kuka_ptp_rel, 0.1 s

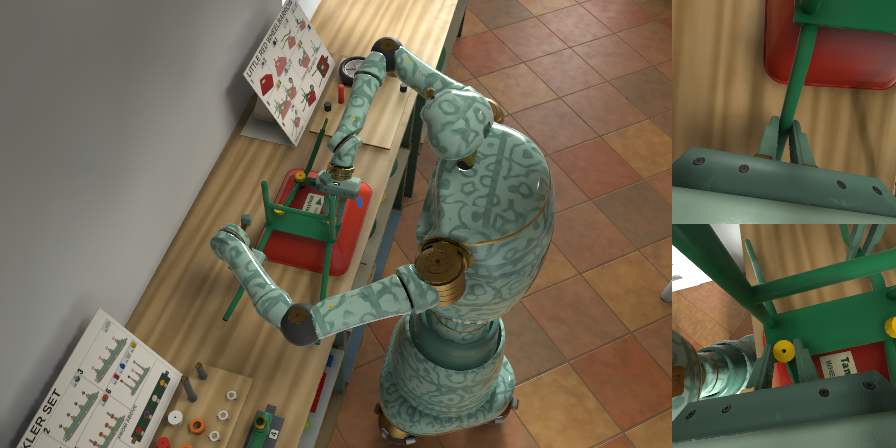R joints 110 30 -109 121 -99 47 -16, 393 15 960, -1 55 -84, 100 2 0, 27. L joints 87 38 -84 79 -109 91 -87, 563 179 896, -5 -34 -94, -99 14 0, 15. Torso joints 291. Base. Camera 68 1038 2391, 17 -57 -80, -96 -30 0

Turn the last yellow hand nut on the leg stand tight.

R: PTP_REL {A1 -0.30, A2 -0.25, A3 0.33, A4 3.13, A5 -10.27, A6 3.35, A7 15.34}
R: GRIP(0.1)
L: PTP_REL {A1 0.01, A2 0.00, A3 0.00, A4 0.06, A5 -0.03, A6 0.00, A7 0.07}
L: GRIP(0.3)
